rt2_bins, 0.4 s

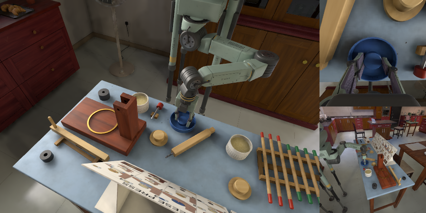R 591 98 826, 0 0 -100, -4 -100 0, 47. Base. Camera 1139 199 1518, -62 -25 -75, -41 91 3

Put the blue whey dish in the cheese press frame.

0 128 127 150 128 128 132 172 128 128 128
